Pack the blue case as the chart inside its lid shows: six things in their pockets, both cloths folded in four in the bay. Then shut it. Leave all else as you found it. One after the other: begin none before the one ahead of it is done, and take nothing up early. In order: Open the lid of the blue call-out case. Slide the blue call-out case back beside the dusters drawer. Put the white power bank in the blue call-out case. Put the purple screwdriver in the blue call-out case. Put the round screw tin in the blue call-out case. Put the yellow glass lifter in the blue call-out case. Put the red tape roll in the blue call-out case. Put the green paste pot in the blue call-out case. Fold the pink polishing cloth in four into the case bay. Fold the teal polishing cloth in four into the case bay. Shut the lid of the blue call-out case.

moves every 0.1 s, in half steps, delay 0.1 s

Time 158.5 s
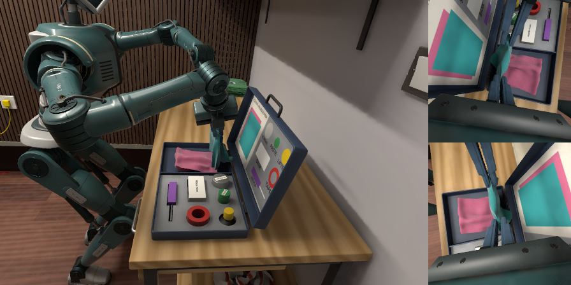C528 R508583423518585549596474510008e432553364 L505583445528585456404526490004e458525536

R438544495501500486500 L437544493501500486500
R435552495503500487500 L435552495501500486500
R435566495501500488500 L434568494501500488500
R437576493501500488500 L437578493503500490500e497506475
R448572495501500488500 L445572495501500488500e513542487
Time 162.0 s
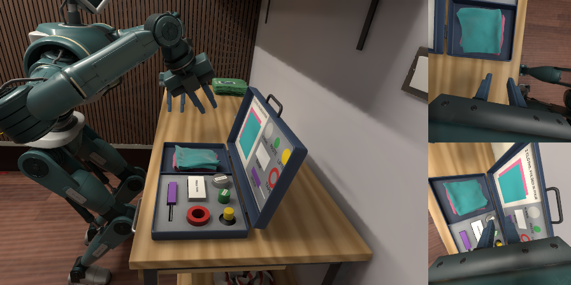C528 R509549408558578523580440503023e424546360 L473583471503596473400504504033e456519559

R603426492482516448500 L495488616519512502500
R589452497483514451500 L493490625520512500503
R574482503488508467500 L493494635520510500500e463488586
R563508507 L494496633519510502500e458490582
R549520506 L496500586513506503500
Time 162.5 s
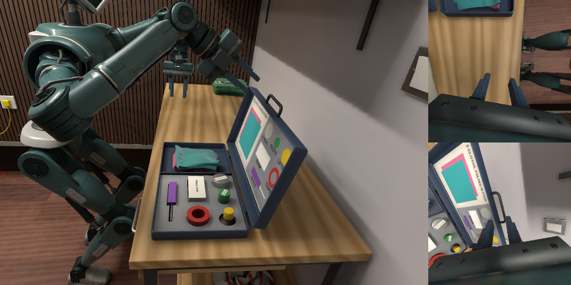C528 R531539407581557508557418505026e435548365 L471581504499599489401501514040e447516581

R533522503 L498502532
R518514499 L500502503
hold
hold
hold
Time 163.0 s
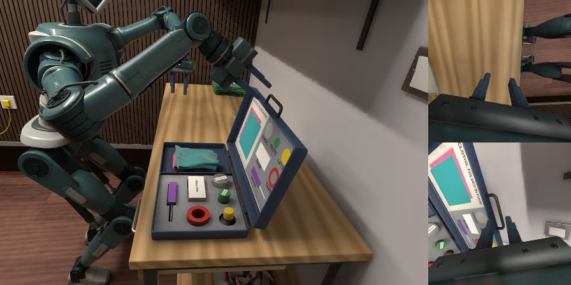C528 R535541408581557508557418505026e438549366 L471581508499600491401500515040e446516583

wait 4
R497500500
hold
hold
hold
R515510504500500500495
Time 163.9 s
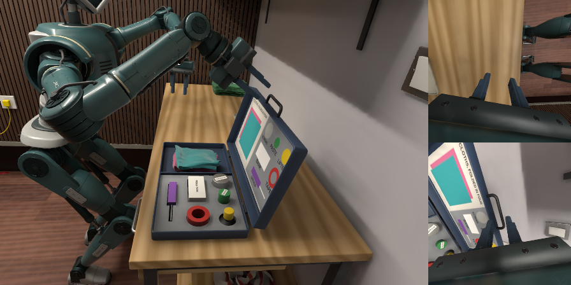C528 R535542408581557508557418505026e437549366 L471581508499600491401500515040e446516583

R531520506
R539526508
R538526507
R536526506
R533524503
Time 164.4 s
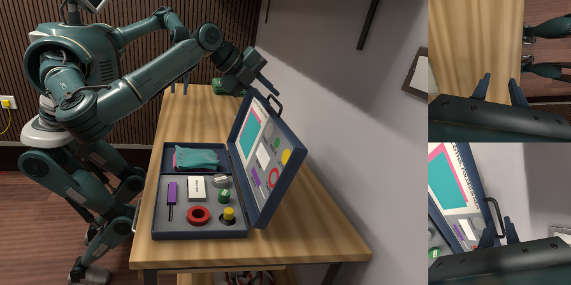C528 R544548410581558508557418505021e443551370 L471581508499600491401500515040e446516583

R522514502
hold
hold
R500500500500500500479
hold
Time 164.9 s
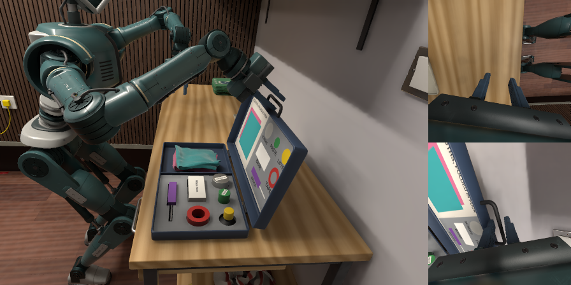C528 R547549410581557508557418505016e444552371 L471581508499600491401500515040e446516583

R500500500
hold
R493500499499500502500
R458494495498500509500
R419488492498500519500
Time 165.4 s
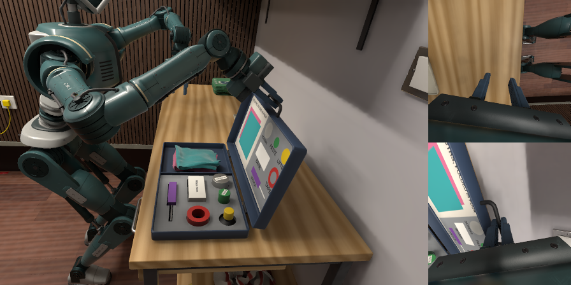C528 R544548410580559508559419505008e443551370 L471581508498600491401500515040e446516583

R399492489497500526500
R395500488496500528500
R395510488496500528500
R396518489496500528500
R396528489498500529500
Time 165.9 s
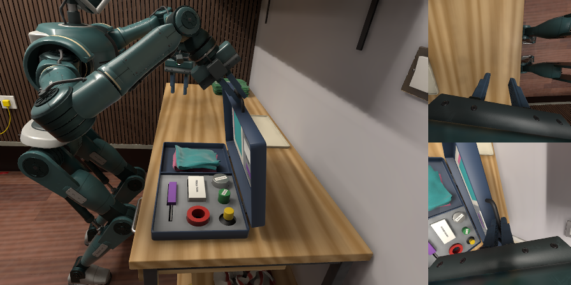C528 R517548407566575506575434507008e432547363 L471581508499600491401500515040e446516583

R396534489498500529500
R401542490498500529500
R405550491498500529500
R408558491498500529500
R412564492496500528500
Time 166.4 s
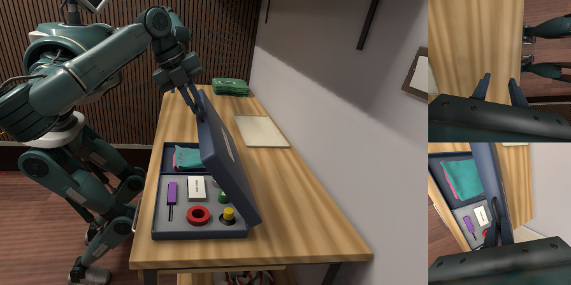C528 R491560404545589504588454509008e416545357 L471581508498600491401500515040e446516583

R421568494497500526500
R428574494499500527500
R432582495499500527500
R440586496499502527500
R450588496499502527500
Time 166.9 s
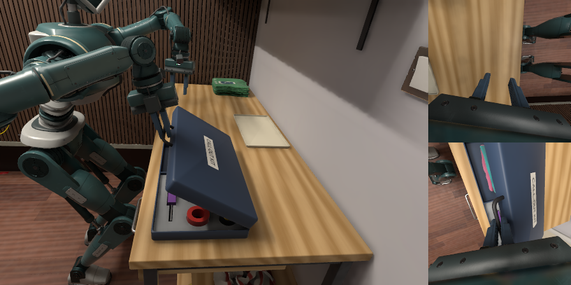C528 R473580402524597502597476511008e402542355 L471581508499600491401500515040e446516583

R458588498499500524500
R470580499500500523500
R479566501500502520500
R486552502499502514500
R490544503500502510500
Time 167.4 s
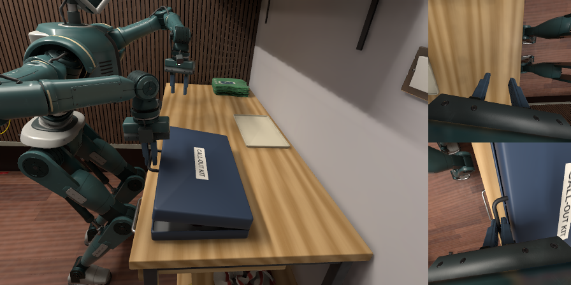C528 R465600402505600500599495511008e403542355 L471581508499600491401500515040e446516583

R493536502501502508500
R496530502501502508510
R498516503501502506508
hold
hold
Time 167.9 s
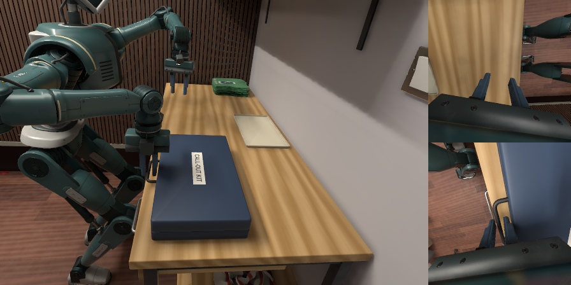C528 R464606402500600499599500511016e405543355 L471581508499600491401500515040e446516583

hold
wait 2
R498474499
R496446499
R495424496
R496418489500498500540
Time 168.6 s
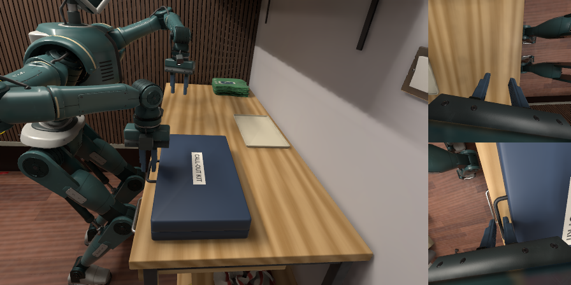C528 R463599402500600500599500510016e404542355 L471581508499600491401500515040e446516583

R496418466500500500540e480498497
R492422443500500500540
R488424424502500501540
R488428419500500503540
R492454445499500502540
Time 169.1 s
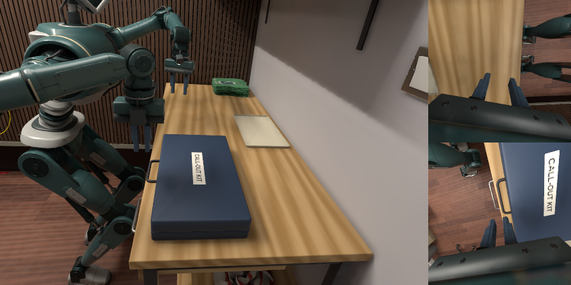C528 R462578389500600500599500511023e395540355 L471581508499600491401500515040e446516583

R496484479500500500532
hold
hold
hold
hold
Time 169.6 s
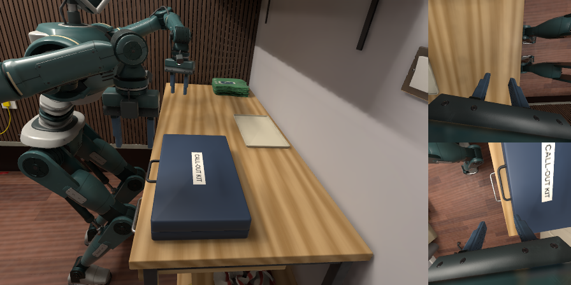C528 R461574384500600501599500511060e394540355 L471581508499600491401500515040e446516583

hold
hold
hold
hold
hold
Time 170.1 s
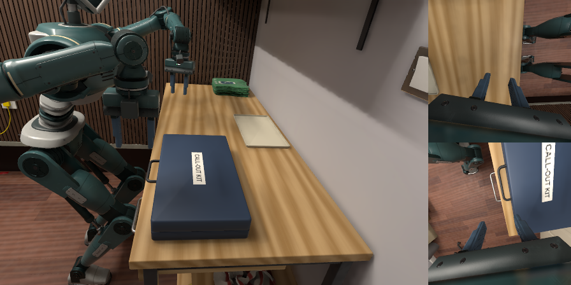C528 R461574384500600500599500511060e394540355 L471581508499600491401500515040e446516583

hold
hold
hold
hold
hold
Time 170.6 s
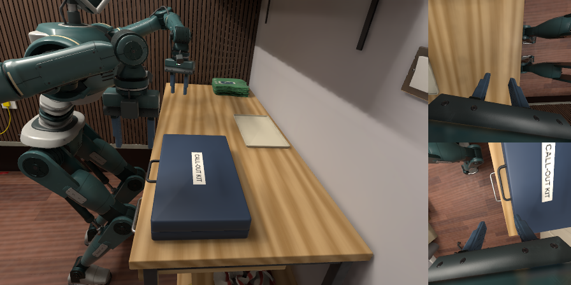C528 R461574384500600500599500511060e394540355 L471581508499600491401500515040e446516583

done
